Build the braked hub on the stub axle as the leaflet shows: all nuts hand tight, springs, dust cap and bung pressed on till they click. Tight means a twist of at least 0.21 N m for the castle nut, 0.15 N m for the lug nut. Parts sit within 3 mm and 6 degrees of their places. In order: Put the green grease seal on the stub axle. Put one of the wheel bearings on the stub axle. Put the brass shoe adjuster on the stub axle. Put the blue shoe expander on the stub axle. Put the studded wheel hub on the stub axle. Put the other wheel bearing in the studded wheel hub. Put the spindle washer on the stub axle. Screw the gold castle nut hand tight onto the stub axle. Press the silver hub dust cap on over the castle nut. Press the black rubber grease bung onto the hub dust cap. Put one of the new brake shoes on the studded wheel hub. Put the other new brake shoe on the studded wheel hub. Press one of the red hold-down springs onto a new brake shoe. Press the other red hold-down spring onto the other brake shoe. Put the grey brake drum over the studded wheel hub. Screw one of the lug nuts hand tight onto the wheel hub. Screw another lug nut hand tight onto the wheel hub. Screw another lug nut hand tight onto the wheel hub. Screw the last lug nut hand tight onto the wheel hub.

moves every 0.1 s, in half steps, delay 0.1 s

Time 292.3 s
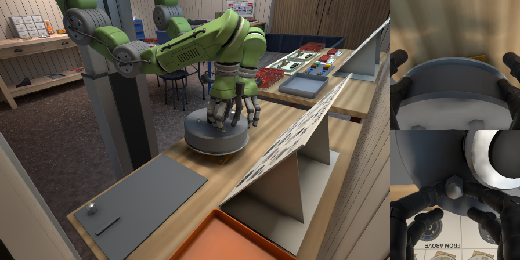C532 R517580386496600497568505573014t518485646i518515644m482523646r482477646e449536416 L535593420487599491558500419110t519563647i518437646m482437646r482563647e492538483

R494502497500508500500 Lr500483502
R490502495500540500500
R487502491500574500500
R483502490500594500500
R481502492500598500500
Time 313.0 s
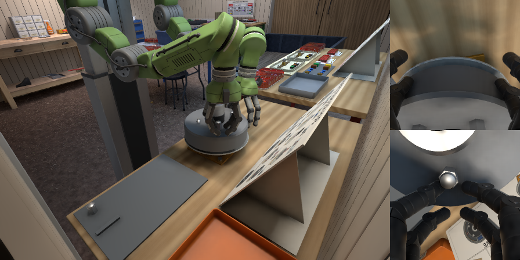C532 R515581383499600501600501504019t518480649i518515646m482513647r482486647e447539414 L535593419487599491558500419110t519563647i518437646m482436646r482560647e492538483

R469492513t500510497 Lr500490501
R474496457t500502499 Lm500511502r500490502
R493500431
R516500437 Lr500487502
R525498456t500499501 Lm500505501
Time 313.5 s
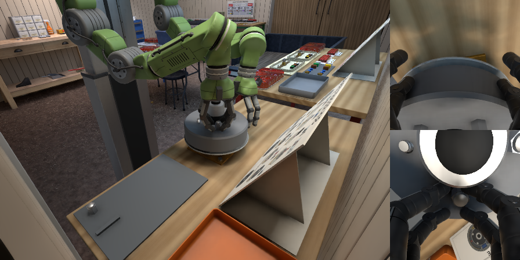C532 R512581388500600503600500505011t518487646i518514646m482513647r482486647e444541415 L534593421487599491558500419110t519563647i518437646m482441648r482564646e492538483

R517496494i500503501 Lm500502500
R497504548 Lm500501500r500485502
R477498548t500507498 Lm500506501r500488502
R468494515t500509497 Lr500490502
R476496461t500503499 Lm500511502r500491502
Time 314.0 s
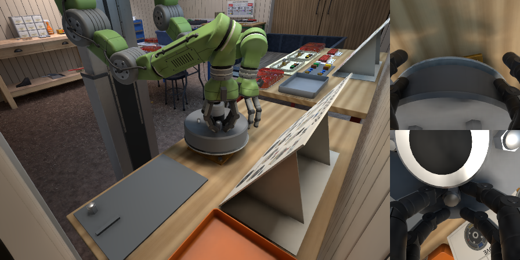C532 R514581388500600500600500504014t518484647i518514647m482513647r482486647e445541417 L535594419487599491557500418110t519563647i518437646m482433646r482560647e492538483

R495498433t500499500 Lm500509502r500490502
R514498437
R525502476i500492498 Lr500486502
R516502540 Lm500504501
R495498568i500499500
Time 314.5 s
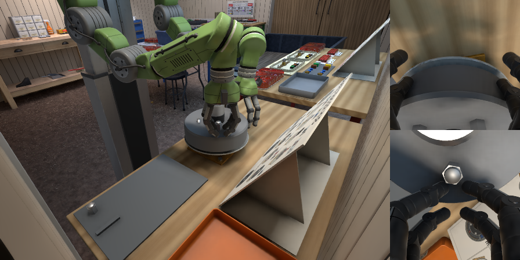C532 R515581381499600501600501504013t518486647i518515647m482513647r482486647e448539413 L535593419487599491558500419110t519563647i518437646m482437647r482562647e492538483

R472498561
R464500535t505503499 Lr500492501
R477492468t503506498 Lm500512503
R497498433t501501500 Lr500490502
R518500438 Lr500487503
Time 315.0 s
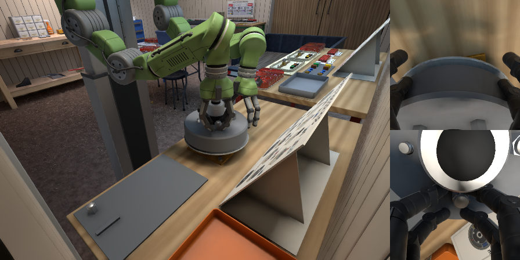C532 R511581388500600501600500504013t518486646i518515647m482513647r482486647e443541417 L534593420487599491558500418110t519563647i518437646m482439647r482565646e491538483

R525498456 Lm500503500r500486503
R517496494 Lm500500499r500484503
R497504550t500505498i500499499 Lm500500499
R477498550t500508498 Lr500487502
R468492515t500510497 Lm500510503r500489502
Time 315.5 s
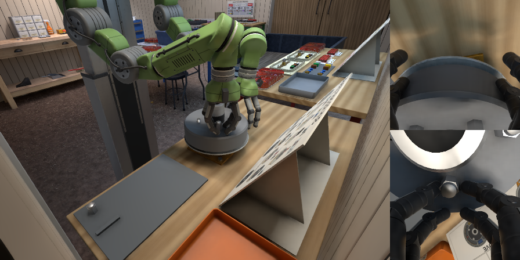C532 R514582386499600501600501504019t518479649i518514647m482513647r482486647e446540416 L535594418487599491558500418110t519563647i518437646m482432645r482561647e492538483

R476494461t500503499 Lm500511503r500490502
R495498435t500499500 Lr500488502
R516500439 Lm500507502
R523504472i500491498
R517498496i500497499 Lr500486502
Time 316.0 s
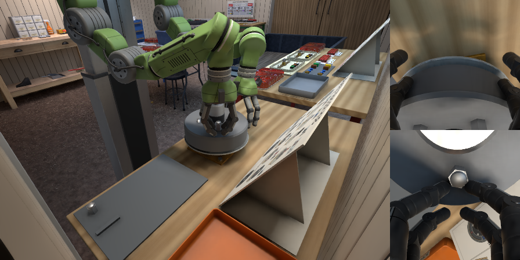C532 R512581382500600500600500504016t518487646i518519648m482513647r482486647e446540413 L534593420487599491558500419110t519563647i518437646m482438647r482565647e492538483

Ri500499500
hold
Lm500509501
Lr500488502
R496500500
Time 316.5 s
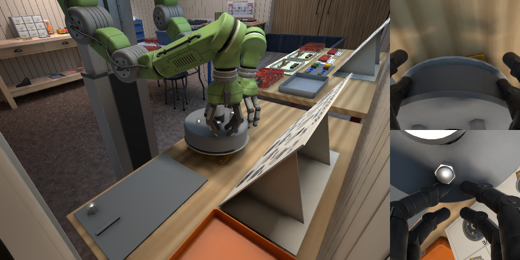C532 R516581380500600500600500504012t518486646i518514647m482513647r482486647e448539413 L535593420487599491558500419110t519563647i518437646m482437647r482563647e492538483

R495498528500502498500
R492496561
R480496562
R465500549t503501500 Lm500510502
R468498501502502500500t504506498
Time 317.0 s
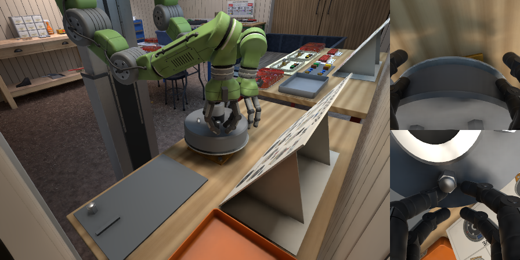C532 R514581385501600499600499503018t514480648i518514647m482513647r482486647e445541416 L535594419487599491557500418110t519563647i518437646m482433645r482561647e491538483

R486496444t502502499 Lm500512503
R509498435
R524500446
R521504510i500494498 Lm500504501r500485502
R508498561t499500500i500498499 Lm500506501
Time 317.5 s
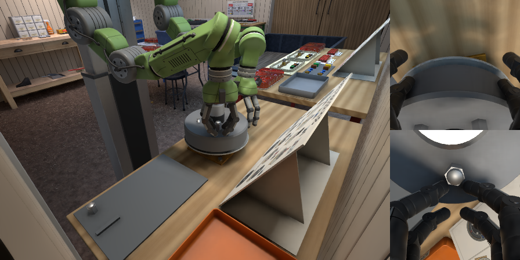C532 R514581380500600501600500503013t519486646i518516647m482513647r482486647e447539413 L535593420487599491558500419110t519563647i518437646m482439647r482563646e492538483

R483496565
R465498551t502502500 Lr500491502
R467500511t505505499 Lm500512502
R485494446t502503499 Lm500512502r500491502
R507500434i500498500
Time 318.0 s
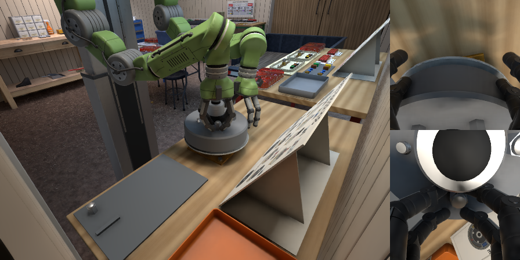C532 R511581388501600500600499503014t517486647i518516647m482513647r482486647e443542417 L535593420487599491557500418110t519563647i518437646m482438647r482564647e491538483

R522502458i500492498 Lm500505501
R521502514t500499500 Lm500504501
R508498563i500499500 Lr500488502
R483496565
R465500551t502502500
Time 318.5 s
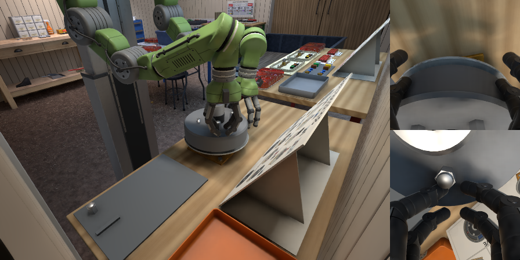C532 R515581383500600498600500503014t515484647i518514646m482513647r482486647e447540415 L535593419487599491557500418110t519563647i518437646m482436646r482561647e491538483

R467500505t505507498 Lr500492501
R484496442t502503499 Lm500511502
R509498435
R525500452i500493498 Lm500504501
R521502514 Lm500503501r500486503
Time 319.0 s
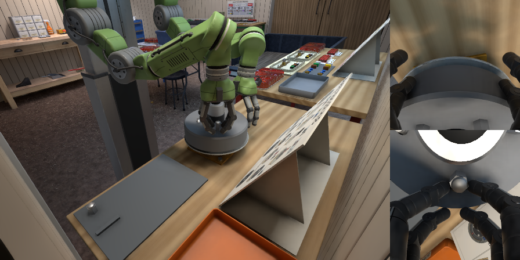C532 R512581382500600500600500503016t519487646i518519648m482513647r482486647e445540414 L534593420487599491558500419110t519563647i518437646m482441647r482565646e492538483

R506498563
R483496565
R467500551t503501500 Lr500491502
R467500513t506503499 Lm500511502r500492502
R483494448 Lm500511502r500492502
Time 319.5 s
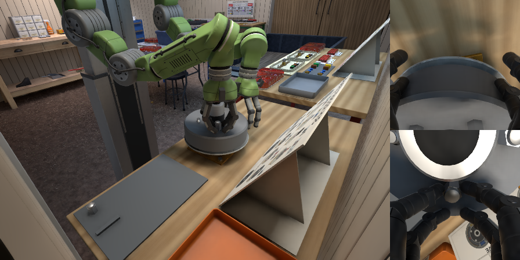C532 R512582387500600500600500503015t517483647i518514647m482513647r482486647e444542417 L535593419487599491557500418110t519563647i518437646m482434646r482561647e491538483

R507500436 Lm500508501r500489502
R524504460i500491497 Lr500487502
R523502514i500495498 Lm500504501r500486502
R508498563i500499500 Lm500506501
R481496564
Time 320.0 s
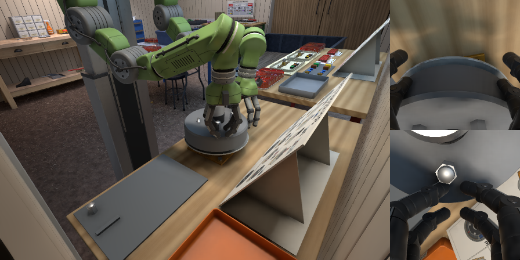C532 R515582381500600500600500503011t518486647i518513646m482513647r482486647e448540413 L535593419487599491558500418110t519563647i518437646m482436646r482563647e492538483

R465500551t503501500
R467500513t506504499 Lm500511502
R485494446 Lm500512503r500491502
R507498434t500501500 Lr500488502
R522502458i500492497 Lm500505501r500486502
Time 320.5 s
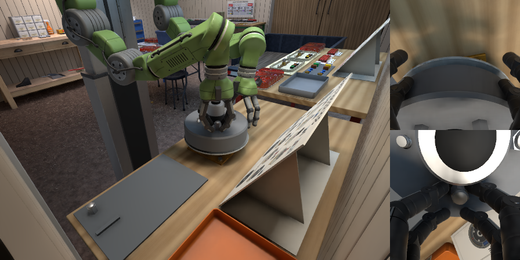C532 R511581387501600500600499503017t518486647i518519648m482513647r482486647e444542415 L534593420487599491557500418110t519563647i518437646m482439647r482565646e491538483

R522500486 Lm500505501
Ri500499500 Lr500487502
hold
hold
hold
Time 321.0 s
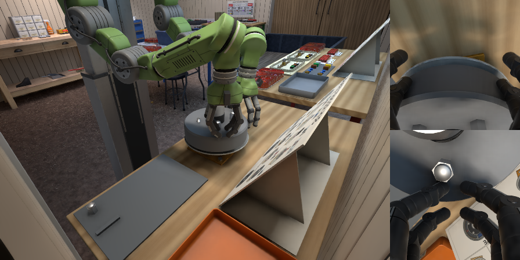C532 R516581380500600500600500502011t518486647i518514647m482513647r482486647e448539413 L535593420487599491558500418110t519563647i518437646m482437647r482563646e491538483

Lm500507501
R495500512
R493498548500504500500
R485496565500506500500 Lr500488503
R472498557
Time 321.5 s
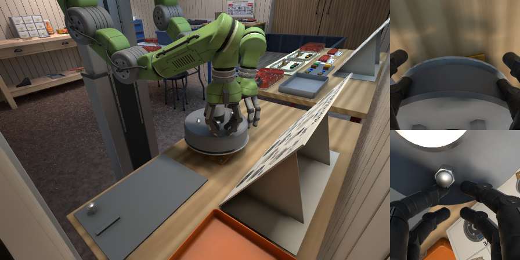C532 R515581382500600499600500502012t516486647i518514647m482513647r482486647e447540414 L535593419487599491558500418110t519563647i518437646m482436646r482563646e491538483

R464500533t506501499 Lm500510502
R475494467t504505498 Lm500512503r500491502
R495498435t501501499 Lm500510502
R516500439i500493498
R524502486i500490497 Lm500505501r500486502
